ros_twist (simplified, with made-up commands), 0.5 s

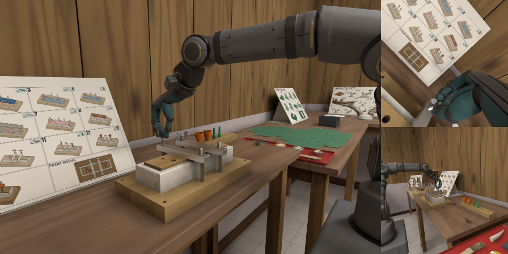R 507 246 124, 3 1 -100, 100 0 3, 8, tips 13 27 104, 20 47 106, 5 48 105. Base. Camera 90 598 238, 66 -72 -18, -74 -67 -1

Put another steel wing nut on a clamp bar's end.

twist: {linear: {x: 0.000, y: 0.000, z: -0.022}, angular: {x: 0.00, y: -0.01, z: 0.00}}
gripper: {position: 0.000}
thumb: {thumb_x: 0.000, thumb_y: 0.000, thumb_z: 0.000}
index: {index_x: 0.000, index_y: 0.000, index_z: 0.000}
middle: {middle_x: 0.000, middle_y: 0.000, middle_z: 0.000}
cmd_vel: {linear: {x: 0.000, y: 0.000}, angular: {z: 0.000}}
